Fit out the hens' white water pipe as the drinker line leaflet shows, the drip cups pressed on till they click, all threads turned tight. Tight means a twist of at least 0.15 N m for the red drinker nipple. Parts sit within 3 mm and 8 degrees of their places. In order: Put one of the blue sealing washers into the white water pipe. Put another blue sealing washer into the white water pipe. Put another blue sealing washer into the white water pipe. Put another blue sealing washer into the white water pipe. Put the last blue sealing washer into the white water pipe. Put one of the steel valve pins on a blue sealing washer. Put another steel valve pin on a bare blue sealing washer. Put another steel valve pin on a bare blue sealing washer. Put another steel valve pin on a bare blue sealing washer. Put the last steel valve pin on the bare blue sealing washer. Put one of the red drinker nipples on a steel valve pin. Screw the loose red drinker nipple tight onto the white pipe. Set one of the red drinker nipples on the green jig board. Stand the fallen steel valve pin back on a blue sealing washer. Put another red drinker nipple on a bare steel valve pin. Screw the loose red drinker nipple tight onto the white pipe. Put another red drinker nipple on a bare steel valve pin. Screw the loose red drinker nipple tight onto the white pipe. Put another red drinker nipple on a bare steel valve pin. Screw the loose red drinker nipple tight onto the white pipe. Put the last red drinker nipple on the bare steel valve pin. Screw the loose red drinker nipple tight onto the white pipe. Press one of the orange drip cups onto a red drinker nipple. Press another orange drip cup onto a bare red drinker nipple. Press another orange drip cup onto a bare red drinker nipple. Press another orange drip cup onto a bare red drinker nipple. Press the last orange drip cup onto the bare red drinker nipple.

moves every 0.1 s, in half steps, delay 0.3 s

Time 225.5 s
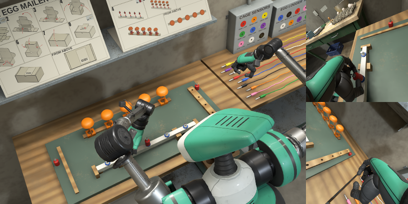C545 R573780562500600500419500559009t517530606i518565608m506544574r490540566l479539560e643768492 L445808483494600503555501584008t518470606i518438608m506455563r490458556l478458551e447724429

hold
hold
L500502500500528500500e486504488
L497502500502560499500t500490495i502513493e471510474
L497500500500590497500e451522454
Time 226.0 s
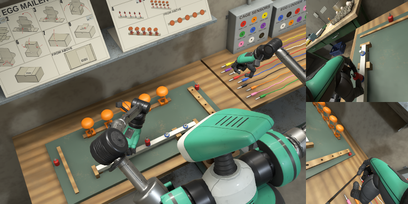C545 R573780562500600500419500559009t517530606i518565608m506544574r490540566l479539560e643768492 L445809483499600499555501584008t518470607i519438608m506455563r490457556l478458551e443727430

L497500500500608500500t500489495e436536440
L496502501500618500500e428550426
L496502501500620500500e427562412
L497502500500620500500e428582399
L497502502500620500500
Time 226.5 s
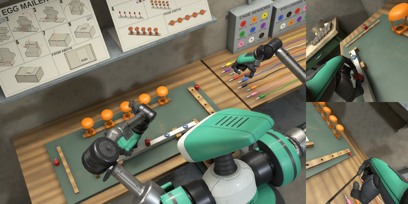C545 R573780562500600499419500559009t517530606i518565608m506544574r490540566l479539560e643768492 L444809483501600499591500541008t518470607i519438608m506455563r490457556l478458551e434732422

L496502501500620500500e456588383
L497502500500620500500
L497504500500616500500
L498504501500612500500
L498504501500606500500
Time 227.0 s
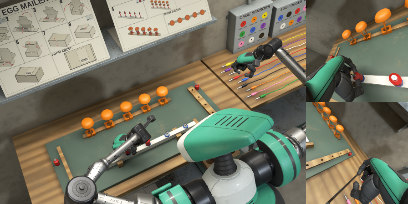C545 R573780562500600500419500559009t517530606i518565608m506544574r490540566l479539560e643768492 L444809484501600499580499440008t518470607i519438608m506455563r490457556l478458551e418750396

L500504500499604498500e504520472
L500504500499602498500
L500504500499602498500
L502504499498602497500e497486540
L502504499498608497500
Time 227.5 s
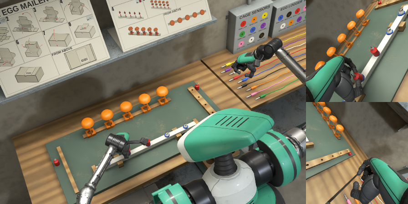C545 R573780562500600500419500559009t517530606i518565608m506544574r490540566l479539560e643768492 L444808484499600500495499400008t518470607i519438608m506455563r490457556l478458551e417763379

L502504499499616498500
L503504498499622498500e502484600
L503504498496622498500
L503504498497622500500
L503502498497620500500e524490607
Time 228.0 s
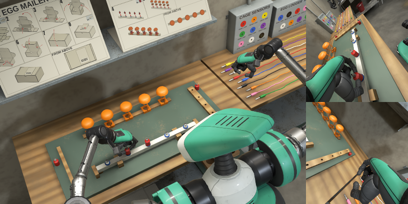C545 R573780563500600500419500559009t517530606i518565608m506544574r490540566l479539560e643768492 L444808485499600501417499445008t518470607i519437608m506455563r490457556l478458551e416760391

L502502496497620500500
L502502496496618501500e534490589
L500502497497602500500
L500502497498580501500
L500500497498546501500
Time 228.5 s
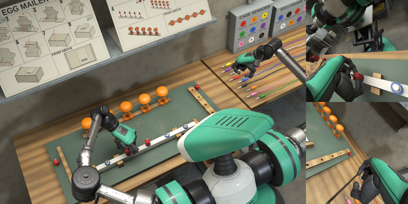C545 R573780563500600500419500559009t517530606i518565608m506544574r490540566l479539560e643769493 L445809485500600501411500546008t518470607i519438608m506455563r490457556l478458551e420757417

L499500498498518501500
hold
hold
Lt500492496i501510495
Lt500497499i500504499
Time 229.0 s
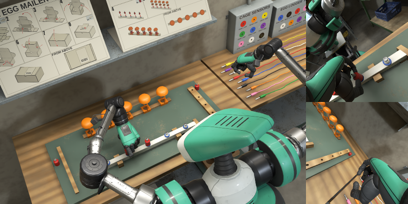C545 R573780562500600500419500559009t517530606i518565608m506544574r490540566l479539560e643769493 L445809484500600500452500588008t518470607i519438608m506455563r490457556l478458551e425757427

Lt500501500i500499500
Lt500502500
Lt500502500i500498500
Lt500503500i500498500
Lt500505501i500495500
Lt500503500m500500501
Li499497500m500501505r500500503l500501501
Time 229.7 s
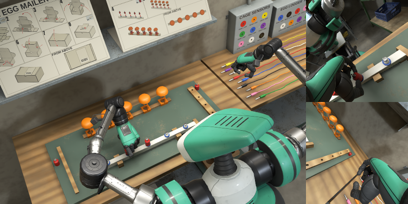C545 R573780562500600500419500559009t517530606i518565608m506544574r490540566l479539560e643769493 L445809484500600500452500588011t517472607i518436608m506455563r490457556l478458551e425757427

Lm500502507r500503506l501502505
L500500500500496500500m500502508r500501504l500502504
L500496500500472500500m500500506r500503504l501502506e496492488
L500490503500442500500m500499504r500502503
L497490502501412502500r500502503l501500504
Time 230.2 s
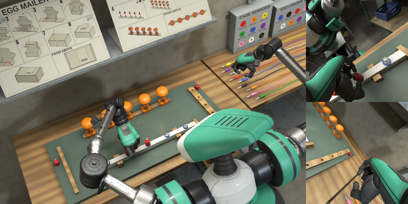C545 R573780562500600500419500559009t517530606i518565608m506544574r490540566l479539560e643768493 L445809484500600500452500588016t518475607i518431608m506457568r490459560l479460554e425757427

L497498500502392499500m500500502r500500502l500500502e469506428
L497500500502382499500m500500501
L497500500502380499500r500499501
L497498500503380500500r500499501e476508391
L496498498503380500500
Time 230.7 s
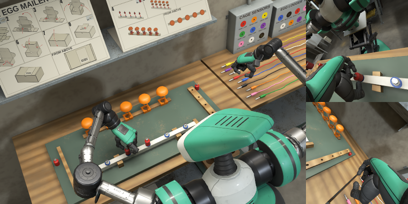C545 R573780563500600499419500559009t517530606i518565608m506544574r490540566l479539560e643768493 L445808485500600500407500538016t518475607i518431608m506457574r490461565l479461559e421757418

L496498498503380500500
L498502497503380500500e502518402
L499500498503388500500
L499498498503396500500
L500498497503398500500
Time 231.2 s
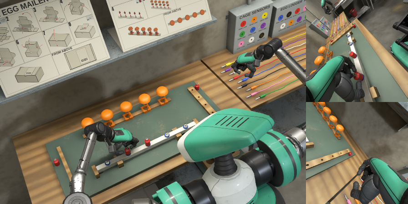C545 R573780562500600499419500559009t517530606i518565608m506544574r490540566l479539560e643768492 L444808485499600499422499437016t518475607i518431608m506457574r490460566l479461559e416760392

L500498497503398500500
L502498499503398500500
L500498500503394500500
L502498499501390502500
L502498499501386502500
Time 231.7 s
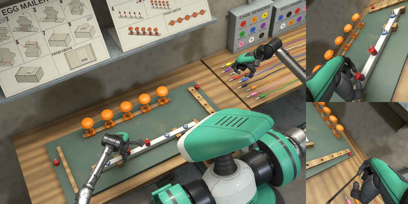C545 R573780562500600500419500559009t517530606i518565608m506544574r490540566l479539560e643768492 L444808484500600499503499400016t518475607i518431608m506457574r490460566l479461559e417762379

L504498499500382500500
L504498499500380500500e522442621
L504500499500380500500e535444621
L504500499498380501500e542454613
L506500498497380500500e552450601
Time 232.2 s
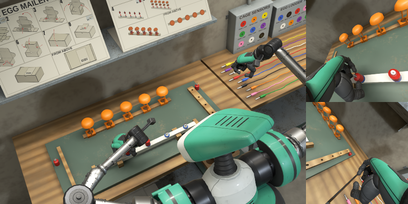C545 R573780562500600500419500559009t517530606i518565608m506544574r490540566l479539560e643768492 L444808483501600501585499448016t518475607i517431608m506457574r490460566l479461559e417753395

L504498499497380500500e559448586
L504498499497382500500e561448569
L504504499499398498500
L503506500500420500500e526492535
L500506500500456500500
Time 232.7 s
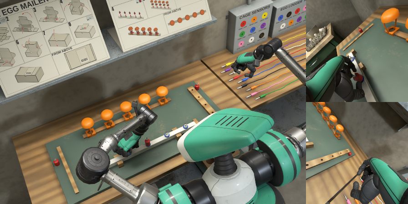C545 R573780562500600500419500559009t517530606i518565608m506544574r490540566l479539560e643768492 L444808483500600501587499549016t518475607i517431608m506457574r490460566l479461559e428740421

L500500500500484500500
hold
L500500500
Lt500497500i500503500
L500500500t500495500i500505500
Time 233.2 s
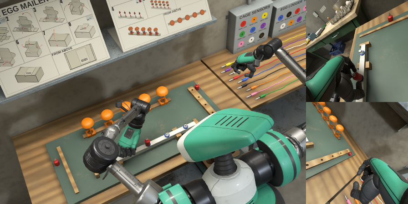C545 R573780562500600500419500559009t517530606i518565608m506544574r490540566l479539560e643768492 L445809483500600500554500584016t518475607i518431608m506457574r490460566l479461559e435737429

Li500505500
Lt500497500i501505500
Li500500499
hold
Lt500498498i501505498m500500499l500500499
Lt501494496i502510496m500500497r500500497l501500498
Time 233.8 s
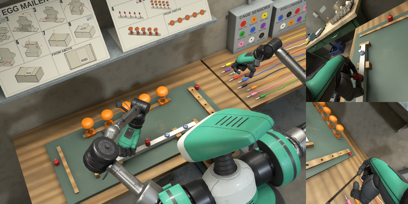C545 R573780562500600500419500559009t517530606i518565608m506544574r490540566l479539560e643768492 L445809484500600500555500584009t518471607i518436608m506457574r490460566l479461559e435737429

L500500500500504500500t501490495i502513495l501500497
L500500500500528500500m500500497r500500497
L500500500500558500500t501488495i502512495m500500497r500500497l501500497e499486481
L500500500500586500500m500500497
L500500500498606501500m500500497r500500497l500500498
L500500500498616501500i502513494m500500497r499500497l500500498
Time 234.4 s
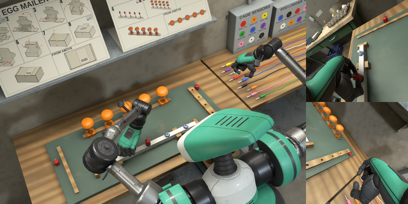C545 R573780562500600500419500559009t517530606i518565608m506544574r490540566l479539560e643768492 L445809484500600500565500576008t518470606i518438607m506456571r491460563l479461557e434737429

L497500500500618500500e447532415
L497502500500618500500m500500497r500499498l500499498e436562400
L497502500500618500500e438584389
L496502498498618501500
L496502498497618500500t500489495m500499498r499499499l500499499
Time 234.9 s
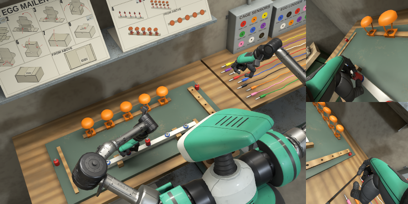C545 R573780562500600500419500559009t517530606i518565608m506544574r490540566l479539560e643768493 L445809484500600500599500490007t518470606i518437608m506456566r490460559l479461553e427737414

L497504500497614500500
L497504500499610498500
L497504500499606498500r500499499l500499499
L497504500499602498500e503524468
L499506498499600498500
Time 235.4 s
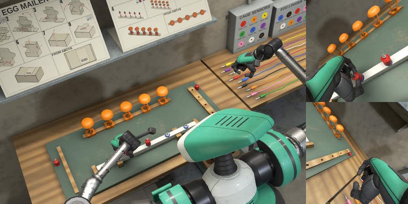C545 R573780562500600500419500559009t517530606i518565608m506544574r490540566l479539560e643768492 L445809484499600499541499409008t519470606i518437608m506455563r490459557l478459552e417756387

L499506498499600498500
L499506498498602497500
L499504498496608498500
L502504499496616498500
L502504499496620498500
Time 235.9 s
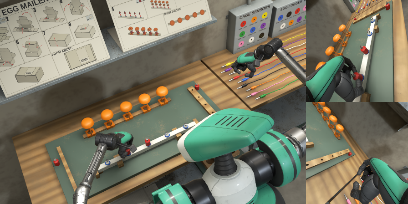C545 R573780562500600500419500559009t517530606i518565608m506544574r490540566l479539560e643768492 L444809485498600501454500411008t519470606i518437608m506455563r490458556l478458551e417762380

L502504499498620497500
L502504499496620498500e515492611
L502502499496620498500
L502502499496620501500e532482603
L502502499496616501500
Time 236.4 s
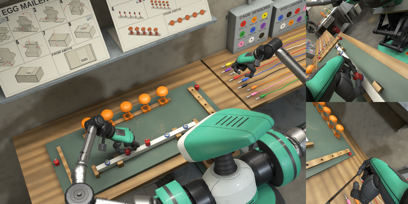C545 R573780562500600500419500559009t517530606i518565608m506544574r490540566l479539560e643768492 L444809485499600502400500492008t519470607i518437608m506455563r490458556l478458551e416760401

L502502499496600501500e531488569
L500502500497578500500
L499500498498546501500
hold
hold
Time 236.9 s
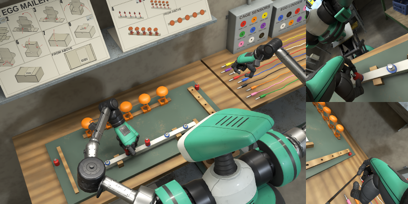C545 R573780562500600500419500559009t517530606i518565608m506544574r490540566l479539560e643768492 L445809485500600501437500578008t519470607i518438608m506455563r490458556l478458551e423758424

L500502500i503514493r500499499
Lt500492497i502510495r500499500
Lt500497499i501504499
Lt500501500i499500500r500501500
Lt500501500i499498500
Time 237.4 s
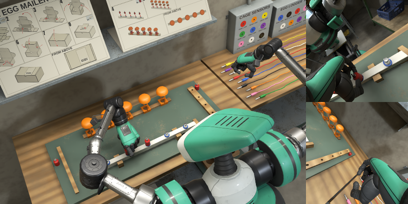C545 R573780562500600500419500559009t517530606i518565608m506544574r490540566l479539560e643768492 L445809484500600500449500586008t518470607i518438608m506455563r490457556l478458551e424757427

Lt500502500i499498500
Lt500503500i500497500
Lt500505500i500495500m500500502r500500502l500501501
Lt499503500m500501506r500501504l500501503
Li499498500r500501507
Lm500500506r500501506l501501506
L500498500500496500500m500500506l501501504
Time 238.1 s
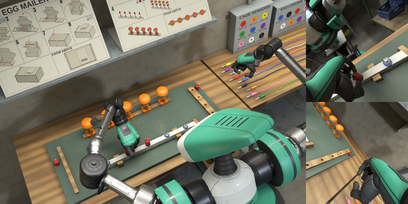C545 R573780562500600500419500559009t517530606i518565608m506544574r490540566l479539560e643768492 L445809485500600500448500586014t518474607i518434608m506455563r490458556l478459551e424757427

L500494500500472500500r500500502l500500503e494498489
L498490501500444500500m500500503r500500502l500500502
L498492501502414499500r500500502e477500449
L498496501502392499500l501501502e471502427
L497498500502382499500
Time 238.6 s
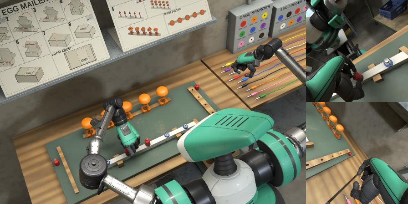C545 R573780563500600500419500559009t517530606i518565608m506544574r490540566l479539560e643768492 L445809485500600500442500582016t517475607i517431608m506456573r490459564l478460557e424757426

L496502498502382499500e472508401
L494500499503382500500
L496500498503380500500
L498498497503380500500e496512394
Re500500500 L498500497503382500500
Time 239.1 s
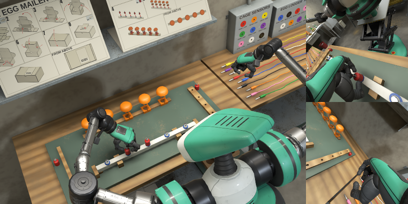C545 R573780562500600499419500559009t517530606i518565608m506544574r490540566l479539560e643768492 L444808485500600500400500504016t517475607i517431608m506456574r490459566l479461559e418758408

L500498497503388500500e507512425
L500502497502394499500
L500496500503400500500
L500498497503400500500
L500498497503398500500
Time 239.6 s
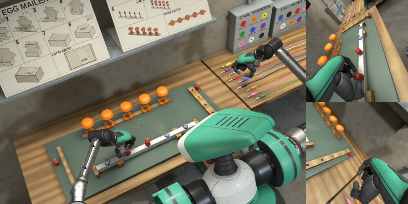C545 R573780562500600499419500559009t517530606i518565608m506544574r490540566l479539560e643768492 L444809484500600499446499416016t517475607i517431608m506456574r490459566l479461559e416762384

L502498499503396500500
L502498499501392502500
L502498499500386500500e506442592
L503498500500382500500
L504498499500380500500e528434621
